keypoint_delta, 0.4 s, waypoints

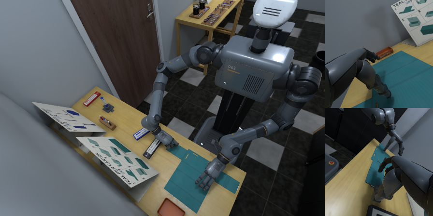R -49 996 415, 16 98 -13, 75 -20 -63, 26, tips 17 17 107, 27 75 109, 6 43 74, -13 40 66. L 127 962 212, -41 89 -19, 52 40 75, 96, tips 17 13 122, 29 -106 123, 6 -107 125, -18 -107 121. Base. Camera 1021, -8 81 58, 99 10 0

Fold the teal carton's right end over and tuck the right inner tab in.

R503530502500500501500500501t500499500i500500500m500500500r500500500 L501529500501500500499500501t500500500i500500500m500500500
